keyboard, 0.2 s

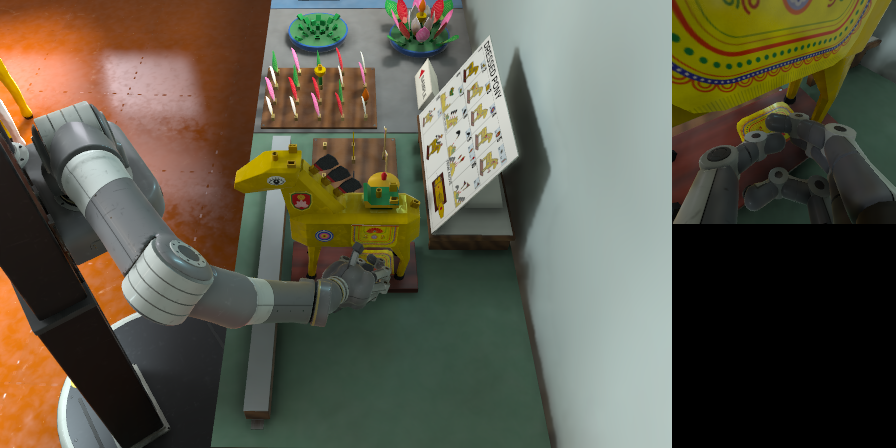R 72 1225 854, 47 58 67, 81 2 -58, 5, tips 0 -10 165, 30 -12 158, 0 18 178, -30 -25 119. Base. Camera 1266, -1 78 63, 100 1 0

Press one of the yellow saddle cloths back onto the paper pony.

> d4 s1 i1 e2 j2
